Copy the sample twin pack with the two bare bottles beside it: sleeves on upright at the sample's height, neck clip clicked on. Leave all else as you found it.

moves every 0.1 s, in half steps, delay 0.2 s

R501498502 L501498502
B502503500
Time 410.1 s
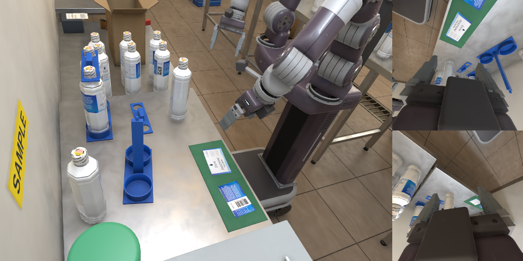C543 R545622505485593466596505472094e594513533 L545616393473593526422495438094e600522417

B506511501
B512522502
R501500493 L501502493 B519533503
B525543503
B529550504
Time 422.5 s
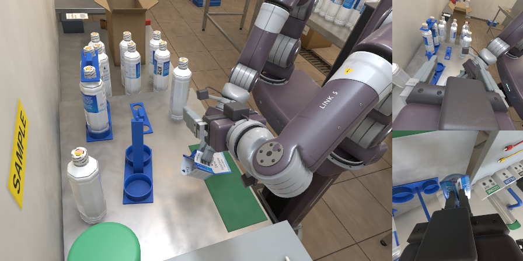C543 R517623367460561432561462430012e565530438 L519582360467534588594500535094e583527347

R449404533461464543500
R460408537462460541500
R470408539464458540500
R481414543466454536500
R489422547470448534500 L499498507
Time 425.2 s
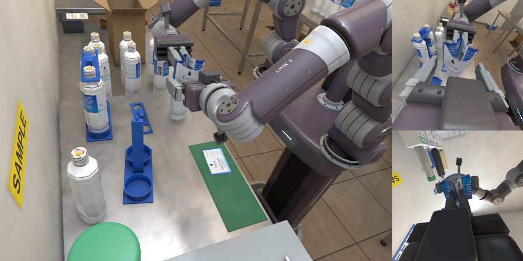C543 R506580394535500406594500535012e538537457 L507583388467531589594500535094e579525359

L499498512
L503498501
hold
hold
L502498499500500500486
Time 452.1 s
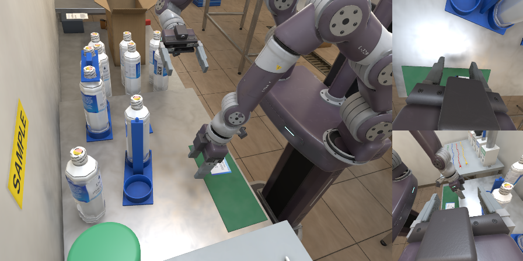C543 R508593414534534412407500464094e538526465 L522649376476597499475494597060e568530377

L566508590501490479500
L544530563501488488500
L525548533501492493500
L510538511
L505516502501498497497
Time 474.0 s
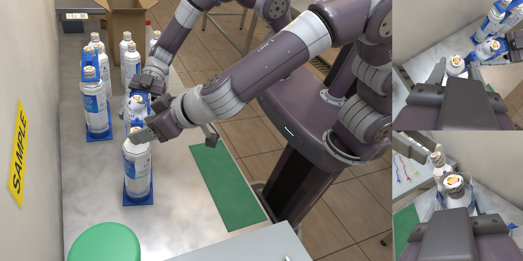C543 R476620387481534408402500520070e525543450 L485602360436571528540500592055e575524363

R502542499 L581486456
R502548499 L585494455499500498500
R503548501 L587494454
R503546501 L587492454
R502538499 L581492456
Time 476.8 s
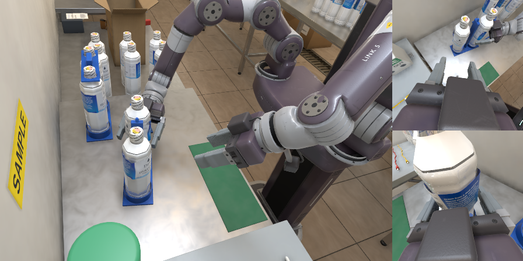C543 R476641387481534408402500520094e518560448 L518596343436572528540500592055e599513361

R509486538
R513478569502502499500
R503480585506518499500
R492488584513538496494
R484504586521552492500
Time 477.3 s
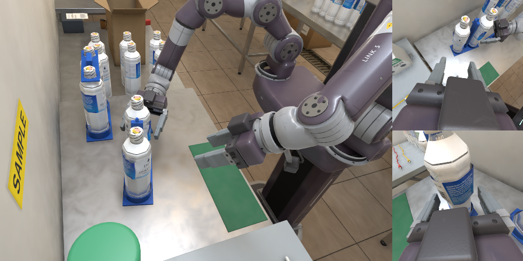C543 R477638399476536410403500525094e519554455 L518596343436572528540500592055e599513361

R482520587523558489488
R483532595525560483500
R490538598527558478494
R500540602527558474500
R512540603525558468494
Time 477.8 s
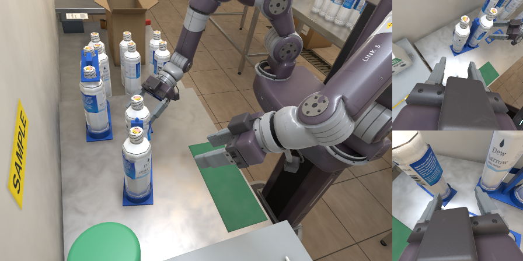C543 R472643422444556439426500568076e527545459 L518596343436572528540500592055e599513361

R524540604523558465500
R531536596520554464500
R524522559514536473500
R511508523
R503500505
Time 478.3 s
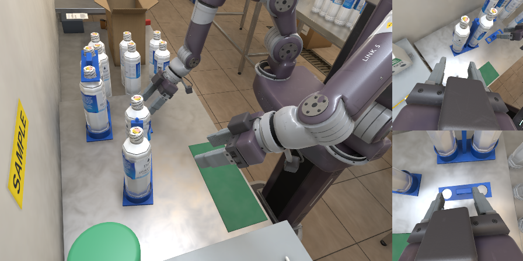C543 R476652445444580477463500593070e531540460 L518596343436572528540500592055e599513361

hold
R501502502
R489518501
R476534501
R470540499
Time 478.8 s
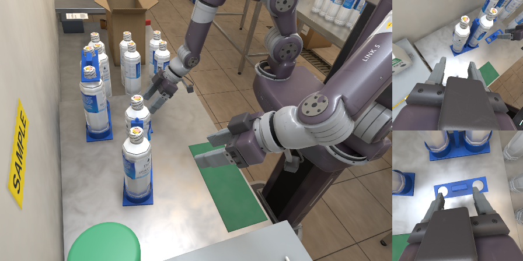C543 R475654445445581479464500593070e529541459 L518596343436572528540500592055e599513361

R474538497
R477532493
R481528493
R489516496
R497504499500502500463
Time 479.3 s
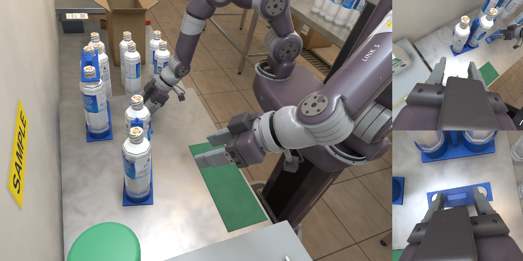C543 R468664444445581479464500593070e523551458 L518596343436572528540500592055e599513361

hold
R502498499
hold
R502492499
R507462497498504501500
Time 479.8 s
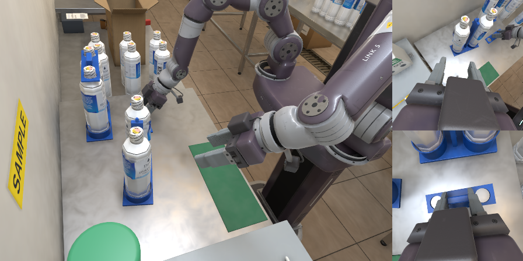C543 R468665444445581480465500594047e522552458 L518596343436572528540500592055e599513361

R520434490497508499500
R552446470497512490500
R580474450496514482500
R581474432493514486500
R563452423491510491500
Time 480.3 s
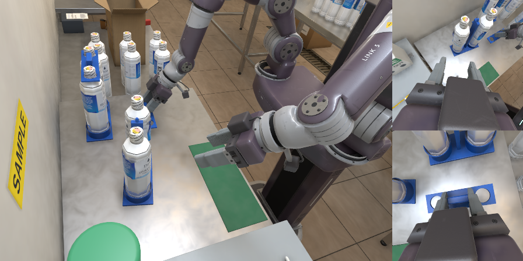C543 R477655438448584482473503596047e531541453 L518596343436572528540500592055e599513361

R552434419497498488500
R548426419503486483500
R542422422506478480500
R537418424507478481500
R525412423503480492500
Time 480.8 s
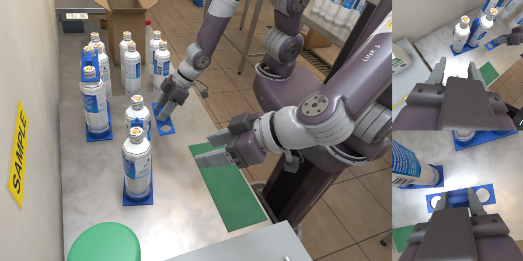C543 R490639419459589481470507595047e546528445 L518596343436572528540500592055e599513361

R515408422498482501500
R513408425500486500500
R512406428505494496500
R498408432507506501500
R480410432505514511500
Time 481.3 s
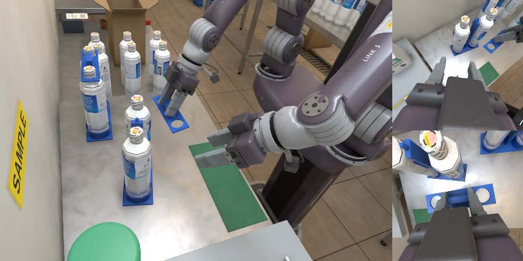C543 R494619402465591478458506591047e556520445 L518596343436572528540500592055e599513361

R462420430501520520500
R446432429498524523500
R429454430494530525500
R420474436494530525500
R443488461495520518500
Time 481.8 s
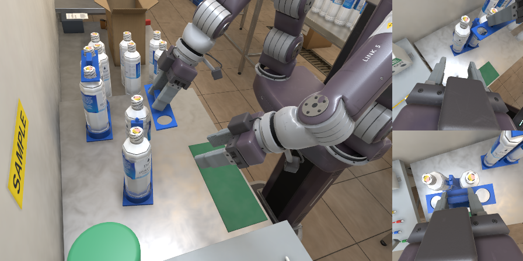C543 R483598382449585488476500597047e557521435 L518596343436572528540500592055e599513361

R478494486498508510500
hold
hold
hold
hold
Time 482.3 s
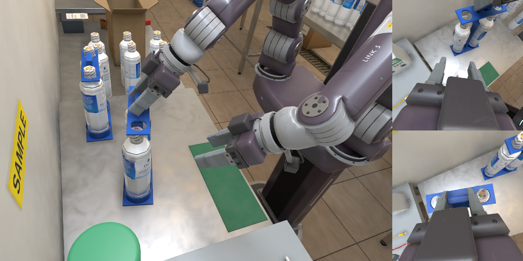C543 R476597376441580491485500599047e554526429 L518596343436572528540500592055e599513361

R499502503
R499500503
R500500504
hold
hold
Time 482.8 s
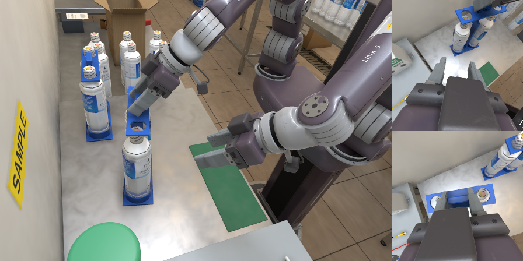C543 R476597376441581491485500599047e554526429 L518596343436572528540500592055e599513361

hold
R498502505
R494506510500502500500
R495508509
R498510505
R501516502
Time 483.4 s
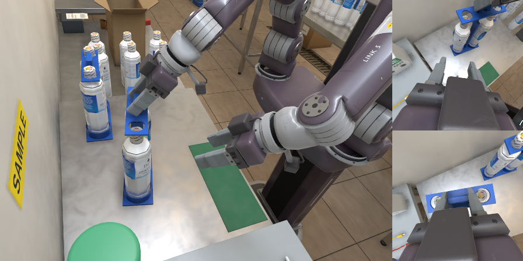C543 R475598377442581492486500599047e553526429 L518596343436572528540500592055e599513361

R501524502
R501528502
R502528504
R502518504
hold
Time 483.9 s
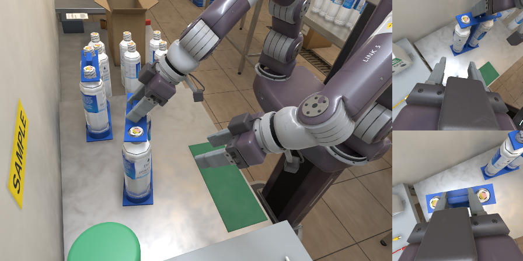C543 R474605377442581492486500599047e552528428 L518596343436572528540500592055e599513361

hold
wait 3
R504494503
hold
hold
hold
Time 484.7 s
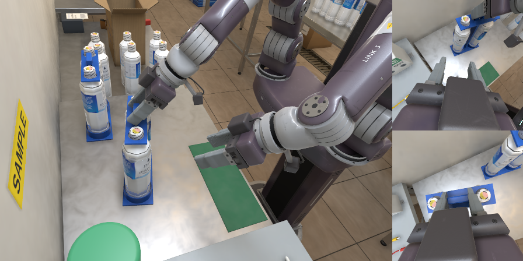C543 R475606378441581492486500599047e552529428 L518596343436572528540500592055e599513361

R501504502
R501512502
R501516502
R502516504
R502518504
R500524504
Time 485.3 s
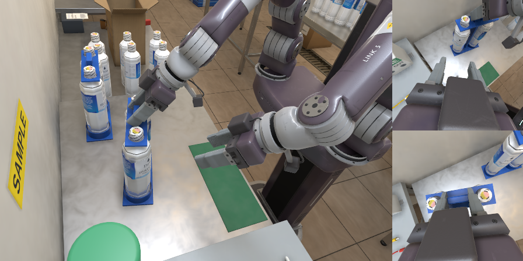C543 R475607377442581492486500599047e551529427 L518596343436572528540500592055e599513361

R500524504
hold
hold
R500514504
R500506504
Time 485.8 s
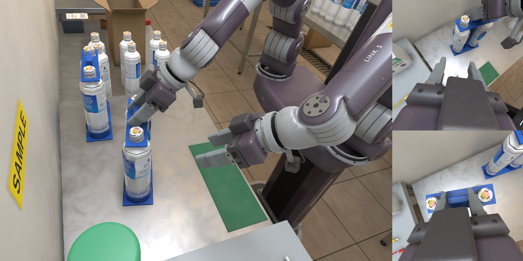C543 R475608377441580492486500599047e551530427 L519596343436572528540500592055e599513361

R500498504
R500490504
R502488504
hold
hold
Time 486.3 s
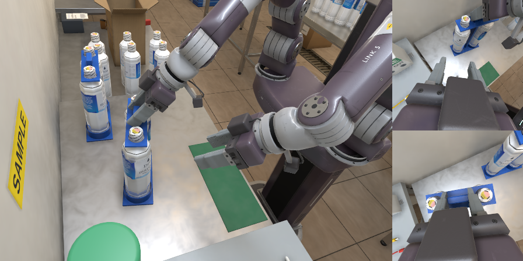C543 R475608377442581492486500599047e551529427 L518596342436572528540500592055e599513361

R504490505
R504494503500502500515
hold
R504494503500500500500
hold
R504500503
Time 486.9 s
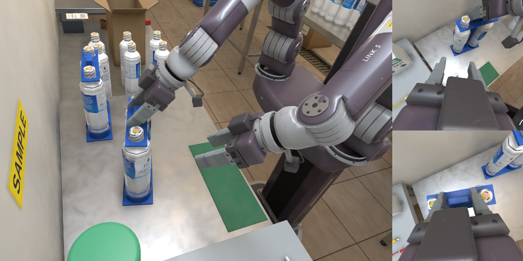C543 R475607377441580492487500599062e551529427 L518596343436572528540500592055e599513361

R517480503
R534458506
R550446511
R560448518
R574458524
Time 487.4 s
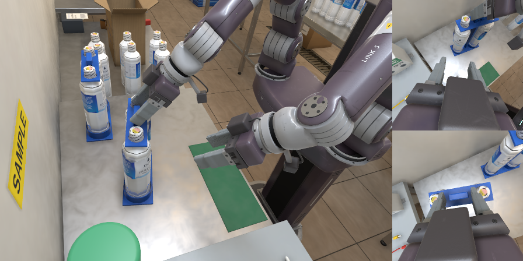C543 R478603378441581492486500599062e554526429 L518596343436572528540500592055e599513361

R583468529
R591472532
R586476532
R557484521
hold
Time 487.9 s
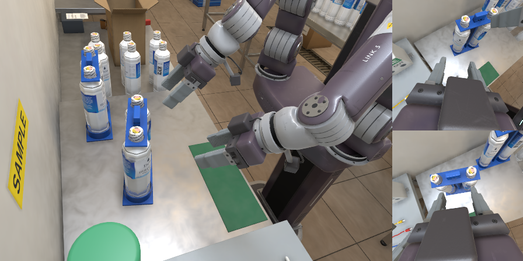C543 R497592384441580492486500599062e568517440 L518596343436572528540500592055e599513361

hold
R499502503
hold
hold
hold
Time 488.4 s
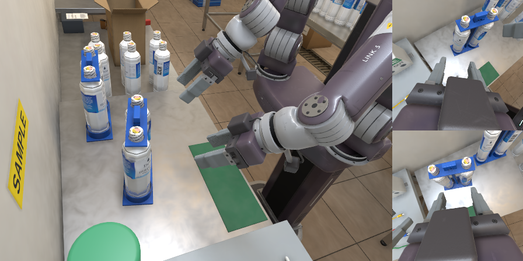C543 R503591386441581492486500599062e572515443 L518596343436572528540500592055e599513361

hold
hold
hold
hold
hold
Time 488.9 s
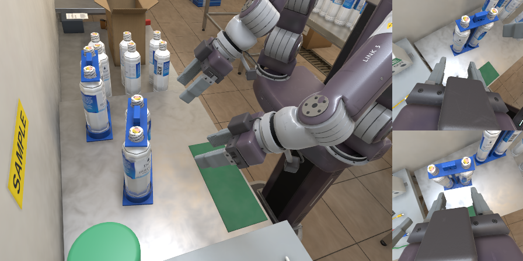C543 R503591386441581492486500599062e572515443 L518596343436572528540500592055e599513361

hold
hold
hold
hold
hold
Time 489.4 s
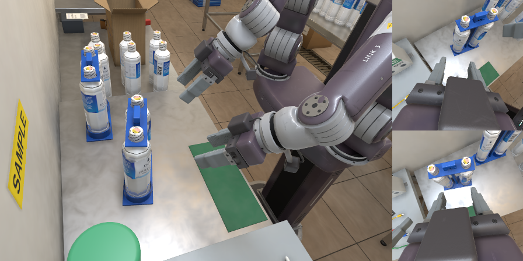C543 R503591386441581492486500599062e572515443 L518596343436572528540500592055e599513361

done
